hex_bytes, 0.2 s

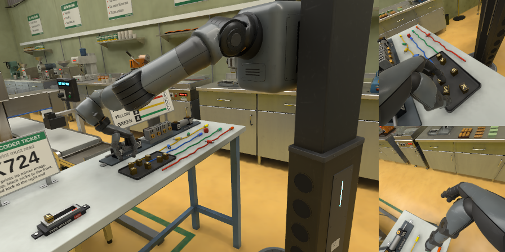R 305 98 1383, -73 68 4, 40 38 83, 96, tips 17 -13 122, 29 106 123, 6 107 125, -18 107 121. L -272 383 898, 14 93 -34, -79 -10 -60, 19, tips 17 -21 124, 26 -71 125, 6 -44 75, -13 -40 66. Base. Camera 445, -2 30 95, 100 8 0

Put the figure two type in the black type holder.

8008008008008008000008008008008008008008008008008008008007E17E081B8117F67DFCC3800800800800800800800800800800800800800800800
